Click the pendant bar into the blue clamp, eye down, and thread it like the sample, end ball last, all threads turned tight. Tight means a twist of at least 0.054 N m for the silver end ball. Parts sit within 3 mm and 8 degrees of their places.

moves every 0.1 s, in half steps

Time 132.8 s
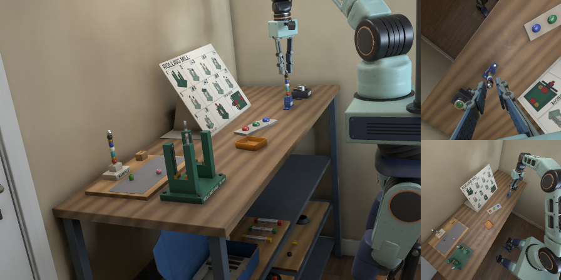C519 R561601711500600500420500440024e580507628

R502500499502394499500
R502500499502394499500
R500498500500396500500
R501500502499394498500
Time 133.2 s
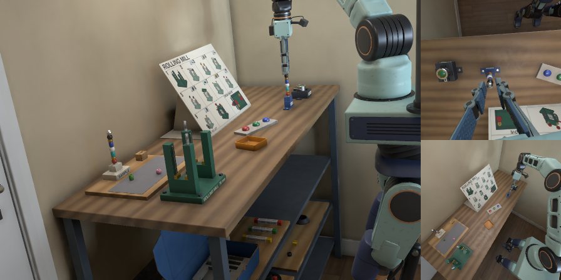C519 R561601710499600500477500403024e585507629

R501502502501392497500
R500500500500392500500
R502500499500396500500
R502500499500396500500
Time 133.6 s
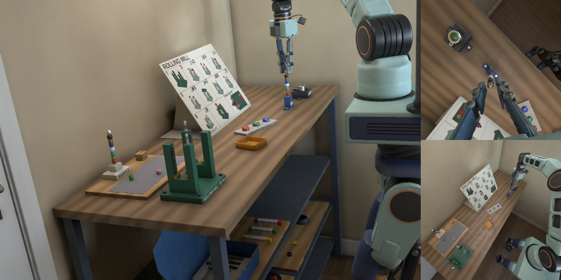C519 R561601711500600500556500417024e589508630

R499502498500394500500
R500500500500394500500
R500500500500394500500
R500500500500394500500
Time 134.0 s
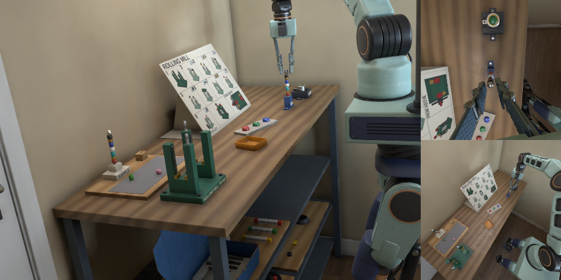C519 R561601710500600500600500492024e594509632

R500500500500400500500
R500500500500438500500
hold
R500502500500498500500
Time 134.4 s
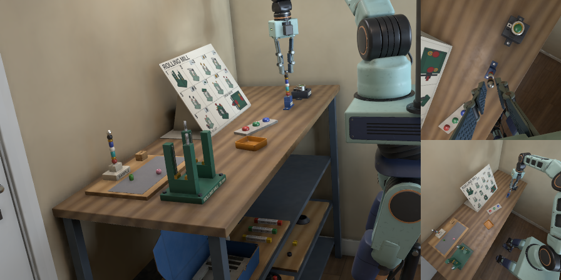C519 R561601710500600500595500530024e596510632

hold
hold
hold
R500500500500500500485
hold
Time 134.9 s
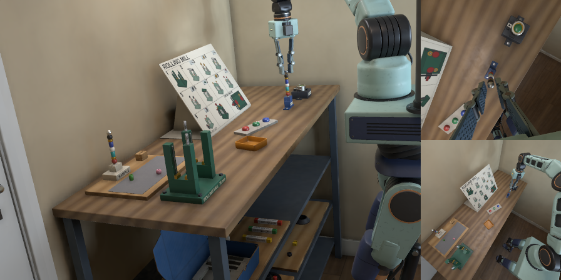C519 R561601711500600500596500530020e596510632

hold
hold
hold
hold
R500500500500524500495
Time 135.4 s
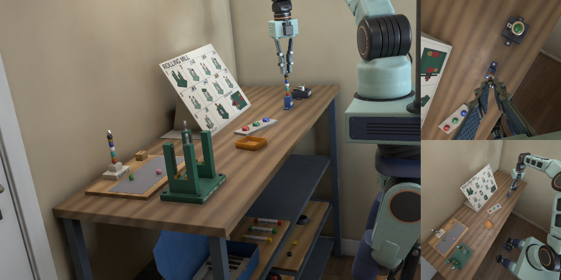C519 R561601711500600500596500530014e596510632

R500500500500566500500
R499498498500596500500
R500498500500606500500
R500498500500606500500
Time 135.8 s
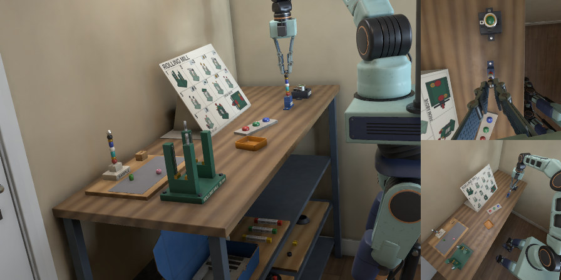C519 R561601711500600500594500467014e593509631

R500498500500606500500
R500498500500606500500
R500498500500606500500
R499498498500606500500
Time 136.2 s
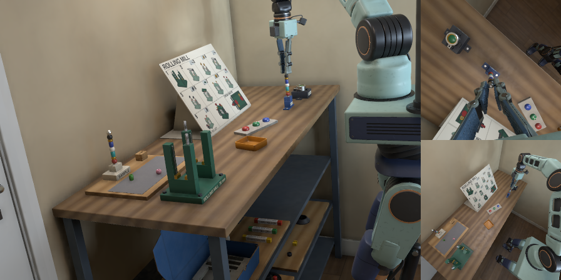C519 R561601711500600500541500409014e588508630

R501498497500606500500
R501498497498606501500
R501498497498606501500
R501498497498608501500
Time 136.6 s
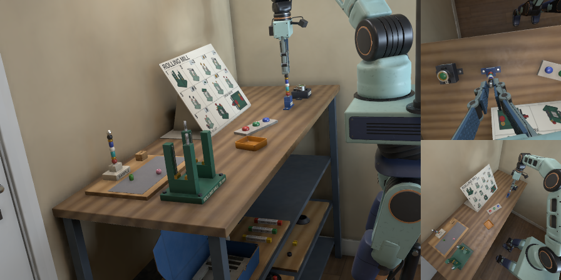C519 R561601711500600500462500407014e584507629

R501498497500606500500
R499498496498606501500
R499498496498606501500
R498498497498608501500
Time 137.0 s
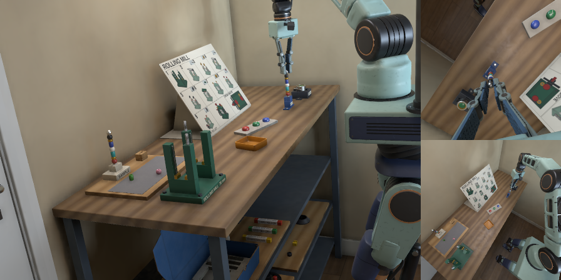C519 R561601711500600501407500463014e579507627

R498498497498608501500
R497498495498604501500
R497498495498606501500
R497498495498606501500
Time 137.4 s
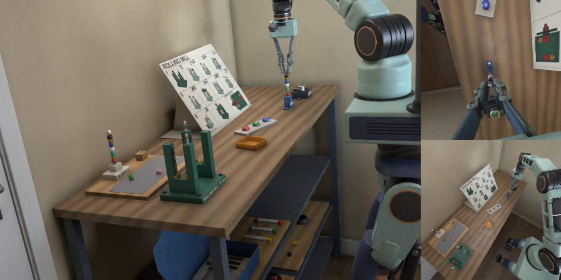C519 R561601711500600500409500542014e574508626

R497498495498606501500
R495498496498606501500
R495498496498606501500
R495498496499606503500
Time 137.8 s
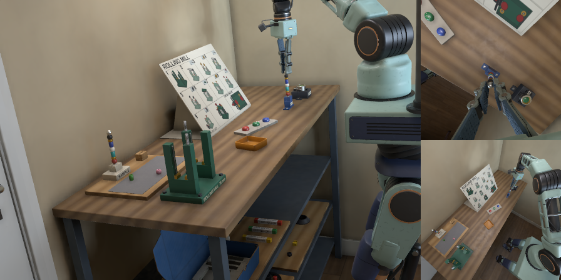C519 R562601711500600500468500595014e570510626

R495498496499606503500
R493498497498604501500
R493498497498606501500
R493498497500606500500
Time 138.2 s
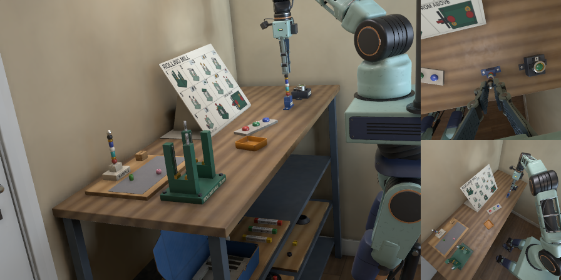C519 R562601711500600500546500589014e566512625

R493498497500606500500
R493498497498606501500
R494498499499606503500
R494498499501582502500
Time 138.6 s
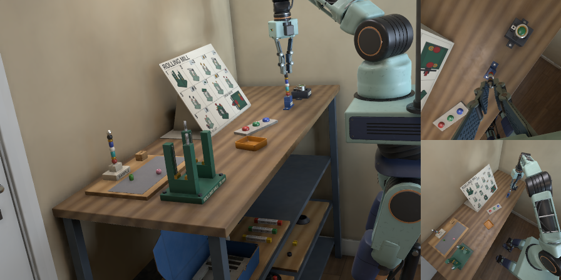C519 R562601711500600500593500537014e562514624

R494498499500538500500
hold
hold
R496498498501500502510
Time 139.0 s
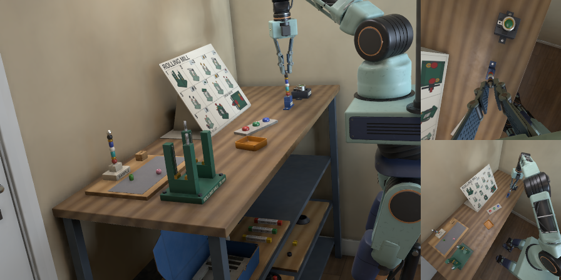C519 R561601711501600500599499511014e561515624

hold
hold
hold
R500502500498490501500
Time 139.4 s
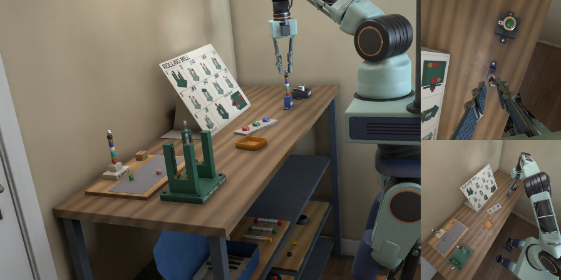C519 R561601711500600501599500510024e561514624

R500502500500454500500
R500502500500416500500
R502500499500398500500
R503498501502392499500
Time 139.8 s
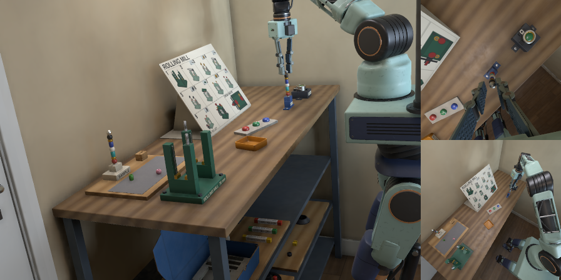C519 R561601710500600500580500560024e564513624

R500498500502394499500
R500500500500394500500
R501500502500394500500
R501500502502394499500
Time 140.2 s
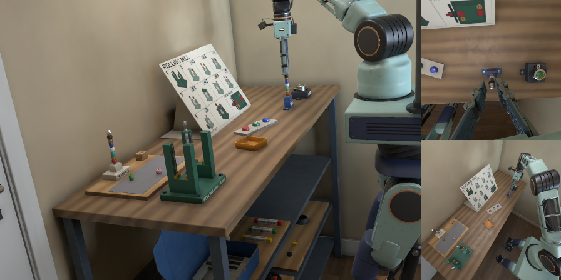C519 R561601711500600500512500599024e568510625

R500500500502392499500
R502500499499394498500
R500498500500394500500
R500500500500394500500
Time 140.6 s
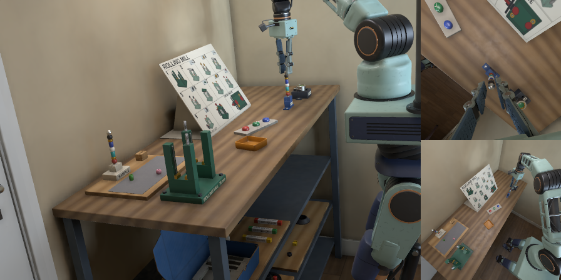C519 R561601711500600500436500577024e572509626

R500500500500394500500
R500500500500394500500
R500500500500394500500
R500500500500394500500
